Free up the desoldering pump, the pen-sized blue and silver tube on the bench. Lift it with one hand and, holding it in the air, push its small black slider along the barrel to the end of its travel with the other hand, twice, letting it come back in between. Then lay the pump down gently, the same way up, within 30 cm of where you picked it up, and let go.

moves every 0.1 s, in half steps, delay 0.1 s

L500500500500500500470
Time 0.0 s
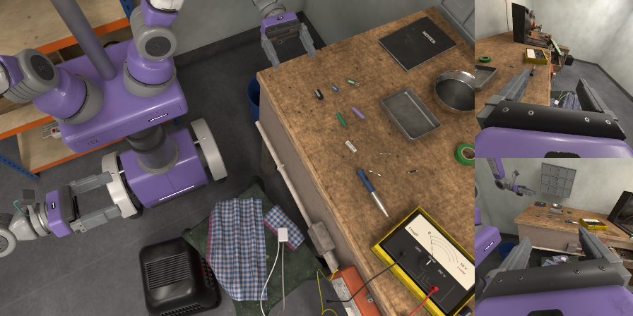C566 R418679309590513541543466416094e340619333 L524684399533512406406494466094e473611439

L504502494
L510506486503500501500
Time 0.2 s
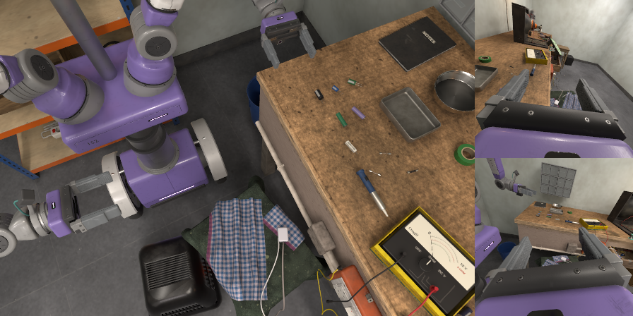C566 R418679309590513541543466416094e340619333 L525684398533512406406494466086e473611438

L521514471507500502500
L533522456512498504500
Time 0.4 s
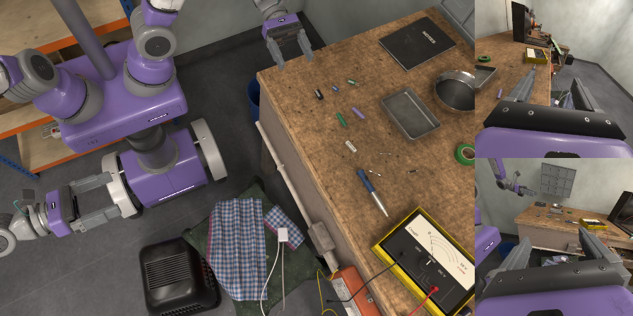C566 R418679309590513541543466416094e340619333 L527686396533514407406494466064e474612438

L546530439517498505500
L555536427518500504500
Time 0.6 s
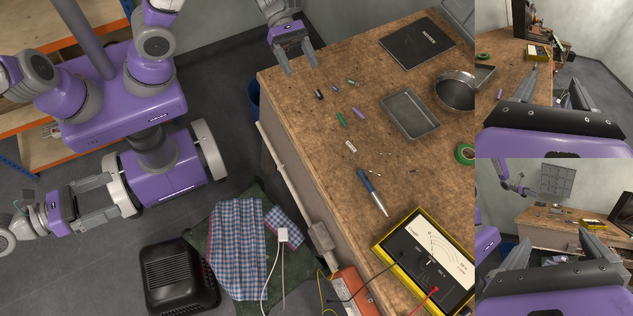C566 R418679309590513541543466416094e340619333 L531689389533520408406495465064e475612436

L559540423519498506500
L561540423521498505500
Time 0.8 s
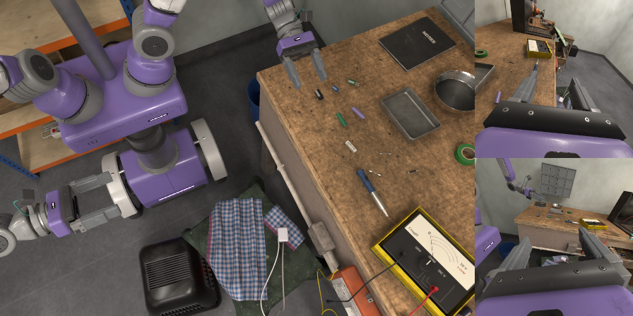C566 R418679309590513541543466416094e340619333 L538693381533527409407495465064e478614434

L559538421521498505500
L559538423521498505500
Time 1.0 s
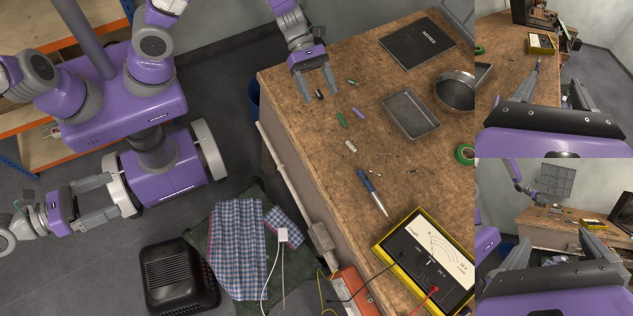C566 R418679309590513541543466416094e340619333 L544697372532535412407496464064e482617431

L561540423521498505500
L561540423521496505500
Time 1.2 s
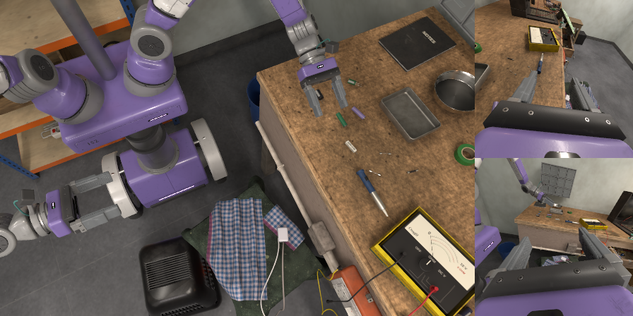C566 R418679309590513541543466416094e340619333 L551702364531542415407497464064e486620428

L561538421521496505500
L559538423521498505500
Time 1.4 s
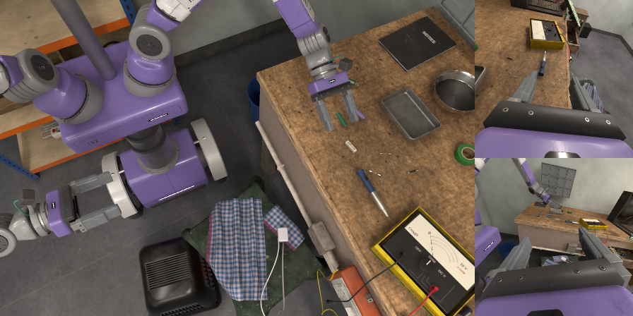C566 R418679309590513541543466416094e340619333 L558706355531549419407497463064e490624423

L561538423521498505500
L562540424521498505500
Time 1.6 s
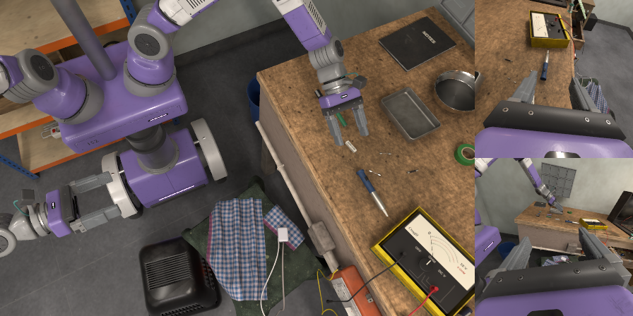C566 R418679309590513541543466416094e340619333 L564710347530556423407498462064e495629417

L557536428518498504500
L550532437517498505500
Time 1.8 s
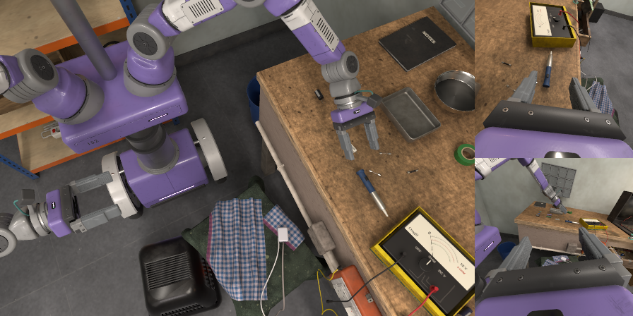C566 R419679309590513541543466416094e340619333 L570714339529561427407499462064e498635409

L539524454514498503500
L524516472509498501500
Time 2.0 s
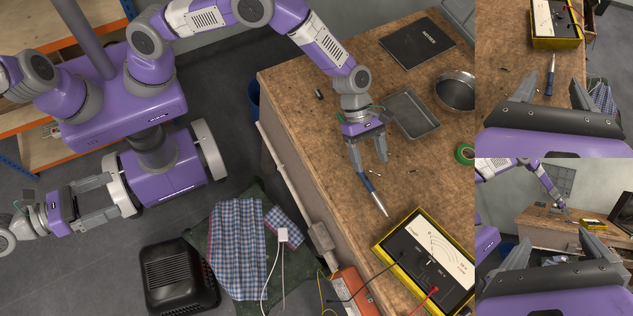C566 R419679309590513541543466416094e340619333 L575717333528566430408499462064e499641402

L512508487
hold
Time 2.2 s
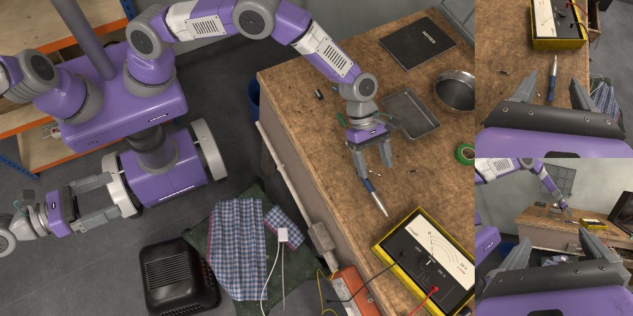C566 R418679309590513541543466416094e340619333 L576718332529567431408500461064e499643399

L502500499
hold
L500500500500500500472
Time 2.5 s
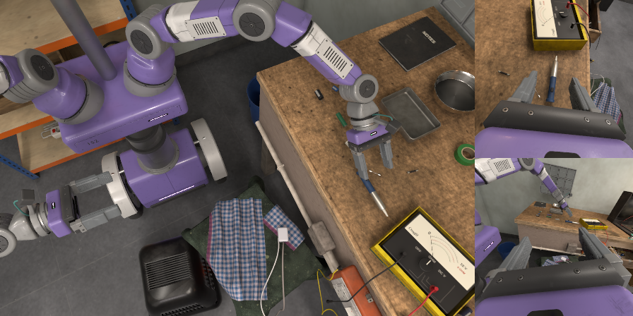C566 R418679309590513541543466416094e340619333 L576718331529567431408500461064e499643399

L501504497
L505510490
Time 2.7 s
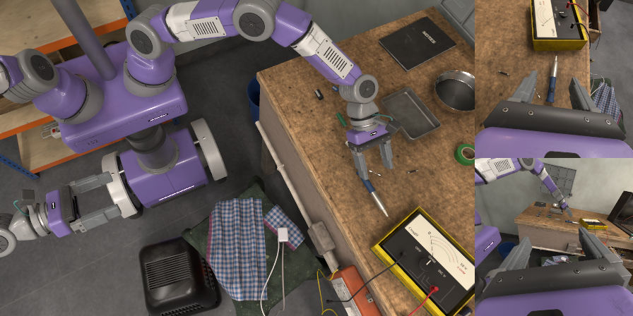C566 R418679309590513541543466416094e340619333 L576718331529567431408500461064e499643399

L508522476
L512534464
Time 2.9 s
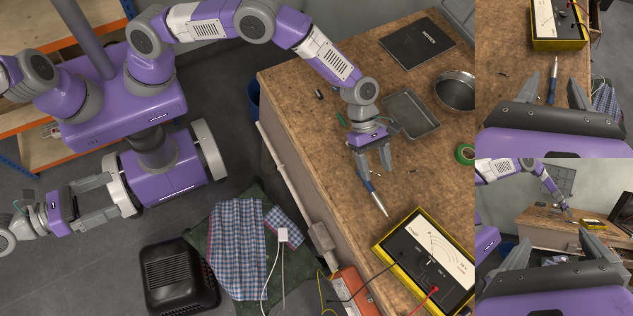C566 R418679309590513541543466416094e340619333 L577720329529567431408500461040e500646397

L515542454
L518546449
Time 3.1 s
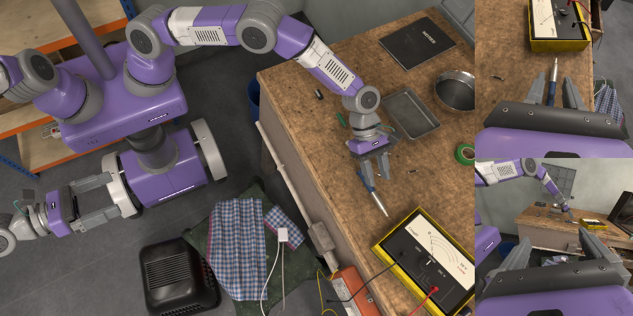C566 R418679309590513541543466416094e340619333 L579725324529567431408500461036e501652393

L517544452
L514540457
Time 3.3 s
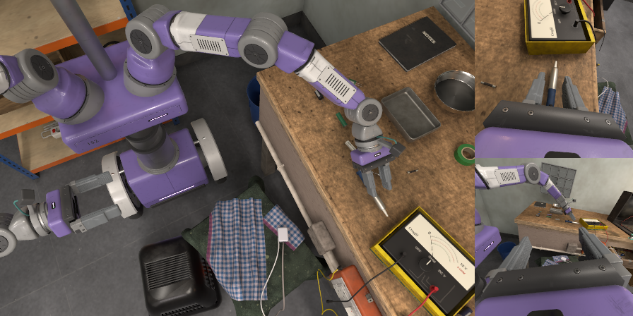C566 R418679309590513541543466416094e340619333 L581730319528567431408500461036e502661389

L511532466
L509524478
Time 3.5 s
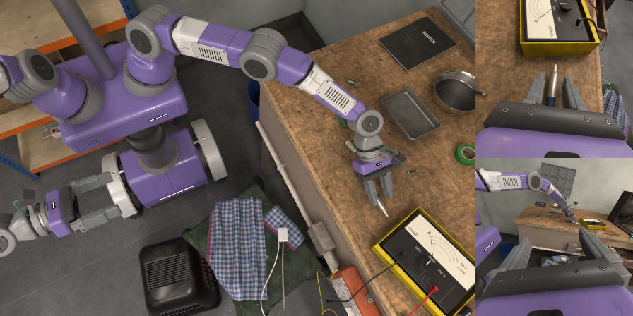C566 R418679309590513541543466416094e340619333 L582734315528567431408500461036e502668386

L506514487500500500500
L504510492
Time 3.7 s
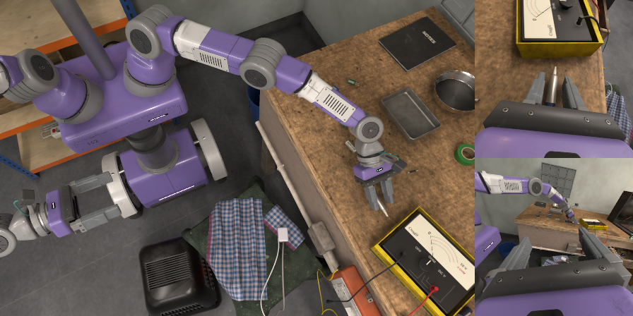C566 R418679309590513541543466416094e340619333 L583735313528567431408500461036e502672385

hold
hold
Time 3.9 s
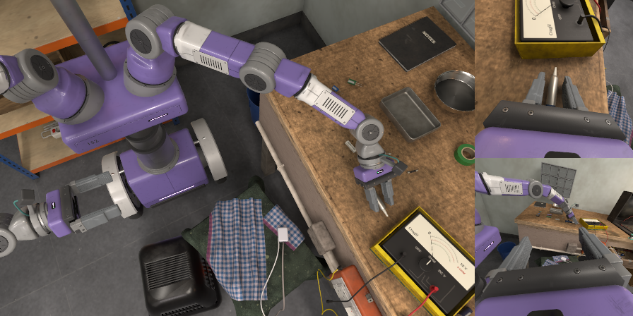C566 R418679309590513541543466416094e340619333 L583736313528567431408500462036e502674385

hold
L500500500500500500464
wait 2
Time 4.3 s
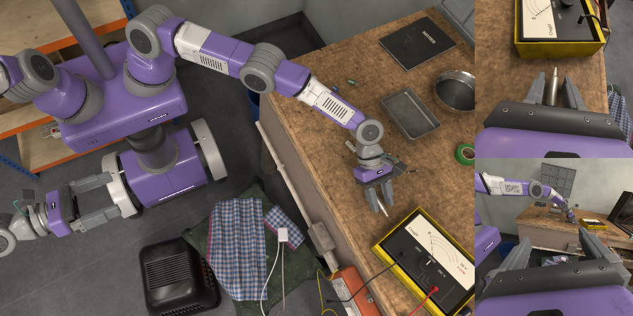C566 R418679309590513541543466416094e340619333 L583736313528567431408500461036e502674385

hold
hold
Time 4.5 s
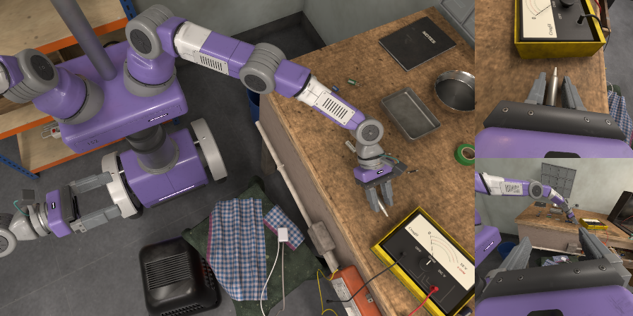C566 R418679309590513541543466416094e340619333 L583736313528567431408500461023e502674385

hold
hold
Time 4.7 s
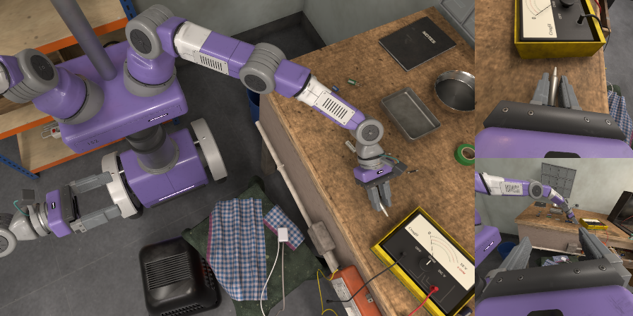C566 R418679309590513541543466416094e340619333 L583736313528567431408500462022e502674385

hold
R510502503496500501460 L498494501
R523506504490498502460 L494484502
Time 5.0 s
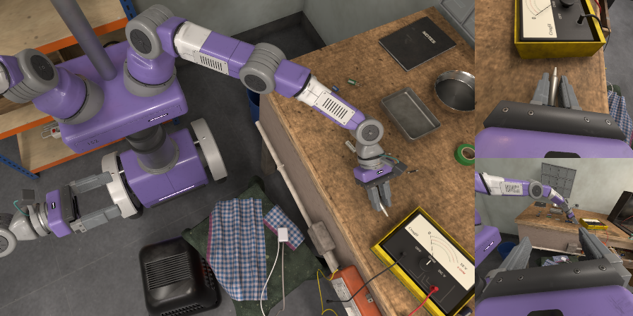C566 R419679309590513541543465417094e340619333 L583736313528567431408500461022e502673385

R545510512482496502460 L490470502
R563516516475496503500 L484462504
